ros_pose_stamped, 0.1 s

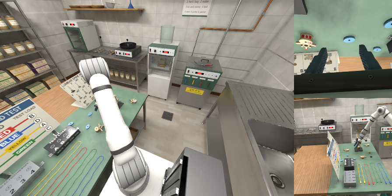R 590 -316 118, 56 10 -82, -18 98 0, 63. Base. Head -68 43. Camera -45 73 777, 28 -68 -68, -93 -38 0
pose: {position: {x: 0.5896, y: -0.3156, z: 0.1177}, orientation: {x: -0.085, y: 0.951, z: 0.024, w: 0.297}}
gripper: {position: 0.0631}
base: {forward: 0.0000, left: 0.0000, turn_left: 0.000}
head: {pan: -1.184, tilt: 0.743}

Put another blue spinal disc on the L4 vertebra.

pose: {position: {x: 0.6376, y: -0.3010, z: 0.0909}, orientation: {x: -0.104, y: 0.948, z: 0.031, w: 0.301}}
base: {forward: 0.0001, left: 0.0000, turn_left: 0.000}
